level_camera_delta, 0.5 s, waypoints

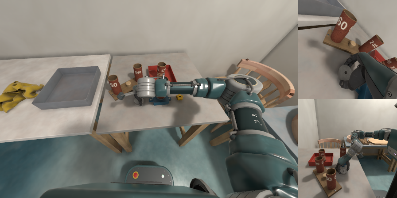R -62 473 360, 0 100 0, -36 0 93, 50, tips 15 11 125, 24 75 126, 6 78 125, -10 40 66, -22 39 60. Base. Camera 488, 0 79 61, 100 0 0

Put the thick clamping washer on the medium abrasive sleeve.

R500480499499501501482t501521497i499489498m500489498r500500494l501501496 B500500500
